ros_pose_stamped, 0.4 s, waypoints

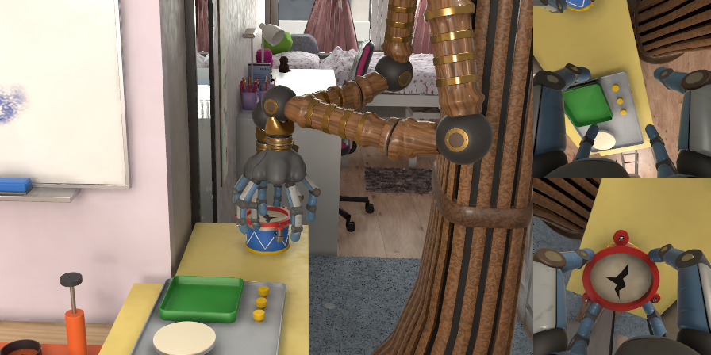R 428 -86 95, 0 0 -100, 97 -24 0, 129, tips 0 -77 179, 74 -1 179, 0 71 179, -74 -1 178. L 366 193 191, 0 0 -100, -85 -53 0, 150, tips 0 85 179, 85 0 179, 0 -85 179, -84 0 179. Camera 209 1738 829, 11 -94 -32, -99 -12 0
right_pose: {position: {x: 0.4281, y: -0.0857, z: 0.0953}, orientation: {x: -0.786, y: -0.618, z: -0.002, w: 0.000}}
right_gripper: {position: 0.1288}
right_thumb: {thumb_x: 0.0000, thumb_y: -0.0770, thumb_z: 0.1789}
right_index: {index_x: 0.0743, index_y: -0.0010, index_z: 0.1786}
right_middle: {middle_x: -0.0003, middle_y: 0.0715, middle_z: 0.1786}
right_ring: {ring_x: -0.0738, ring_y: -0.0014, ring_z: 0.1785}
left_pose: {position: {x: 0.3663, y: 0.1926, z: 0.1909}, orientation: {x: -0.874, y: 0.486, z: 0.000, w: 0.001}}
left_gripper: {position: 0.1502}
left_thumb: {thumb_x: 0.0000, thumb_y: 0.0851, thumb_z: 0.1788}
left_index: {index_x: 0.0847, index_y: -0.0001, index_z: 0.1787}
left_middle: {middle_x: 0.0001, middle_y: -0.0847, middle_z: 0.1790}
left_ring: {ring_x: -0.0844, ring_y: 0.0000, ring_z: 0.1790}

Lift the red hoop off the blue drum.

right_pose: {position: {x: 0.4280, y: -0.0855, z: 0.0955}, orientation: {x: -0.787, y: -0.618, z: -0.002, w: 0.000}}
right_gripper: {position: 0.1139}
right_thumb: {thumb_x: 0.0000, thumb_y: -0.0644, thumb_z: 0.1784}
right_index: {index_x: 0.0478, index_y: 0.0001, index_z: 0.1751}
right_middle: {middle_x: -0.0003, middle_y: 0.0485, middle_z: 0.1756}
right_ring: {ring_x: -0.0468, ring_y: 0.0008, ring_z: 0.1755}
left_pose: {position: {x: 0.3649, y: 0.1857, z: 0.1921}, orientation: {x: -0.871, y: 0.490, z: 0.000, w: 0.001}}
left_gripper: {position: 0.1514}
left_thumb: {thumb_x: 0.0000, thumb_y: 0.0857, thumb_z: 0.1788}
left_index: {index_x: 0.0847, index_y: -0.0001, index_z: 0.1786}
left_middle: {middle_x: 0.0001, middle_y: -0.0848, middle_z: 0.1789}
left_ring: {ring_x: -0.0856, ring_y: 0.0000, ring_z: 0.1789}
